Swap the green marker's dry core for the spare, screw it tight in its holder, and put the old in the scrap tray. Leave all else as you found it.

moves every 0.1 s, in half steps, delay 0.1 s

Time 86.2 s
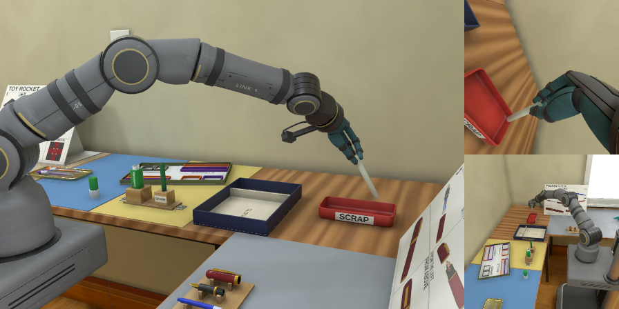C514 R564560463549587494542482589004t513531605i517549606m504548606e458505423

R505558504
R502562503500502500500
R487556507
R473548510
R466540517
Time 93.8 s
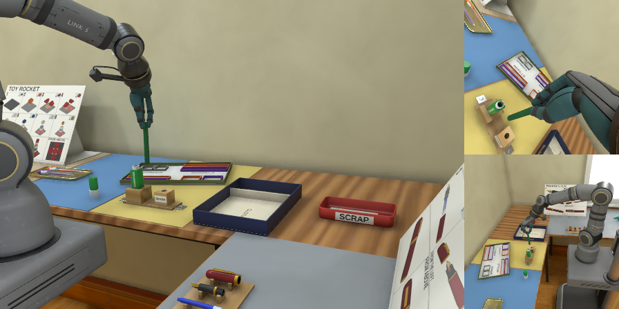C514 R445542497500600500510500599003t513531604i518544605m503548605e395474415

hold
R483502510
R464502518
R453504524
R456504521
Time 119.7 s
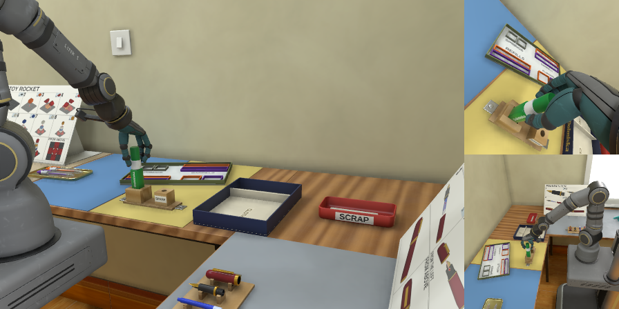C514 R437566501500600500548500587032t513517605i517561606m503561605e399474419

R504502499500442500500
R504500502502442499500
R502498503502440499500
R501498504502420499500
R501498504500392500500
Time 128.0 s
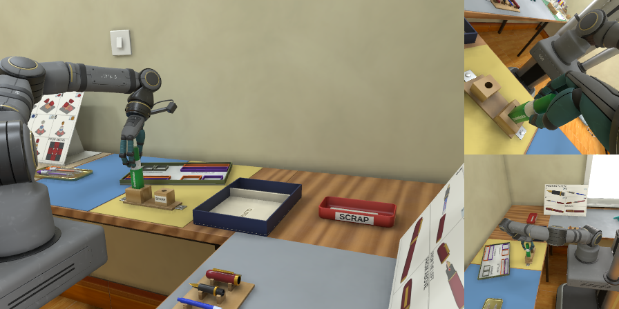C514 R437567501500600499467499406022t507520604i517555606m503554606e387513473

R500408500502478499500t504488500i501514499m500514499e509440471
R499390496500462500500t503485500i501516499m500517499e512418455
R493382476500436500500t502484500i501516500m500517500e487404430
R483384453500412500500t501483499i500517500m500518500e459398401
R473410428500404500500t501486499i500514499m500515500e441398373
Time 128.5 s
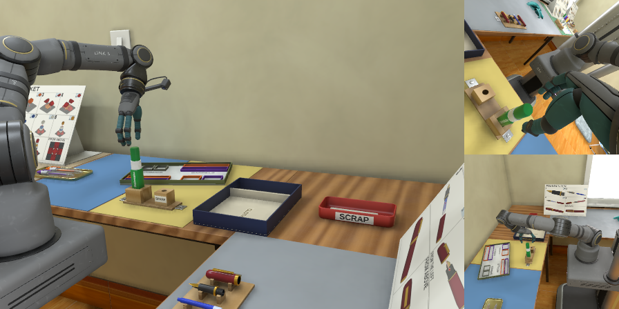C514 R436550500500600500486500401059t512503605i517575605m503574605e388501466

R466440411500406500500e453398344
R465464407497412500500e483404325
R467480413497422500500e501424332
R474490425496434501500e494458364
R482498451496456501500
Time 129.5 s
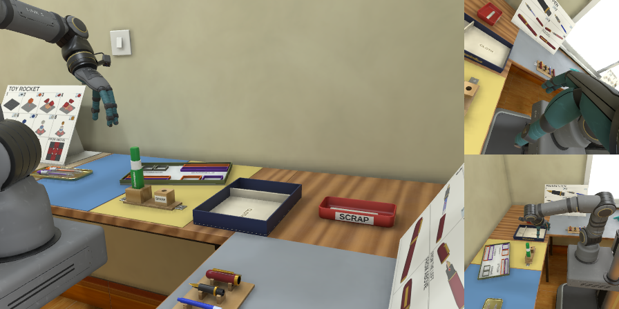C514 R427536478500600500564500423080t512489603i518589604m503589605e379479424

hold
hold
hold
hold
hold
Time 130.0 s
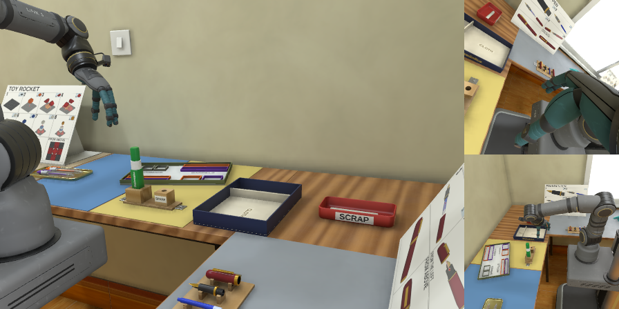C514 R427536478500600500564500423080t512489603i518589604m503589605e379479424

hold
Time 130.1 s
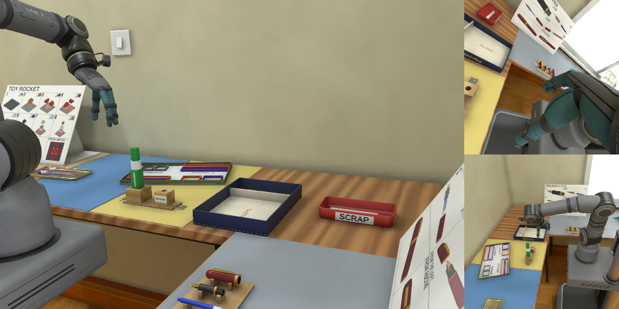C514 R427536478500600500564500423080t512489603i518589604m503589605e379479424

hold
hold
hold
hold
hold
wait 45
done
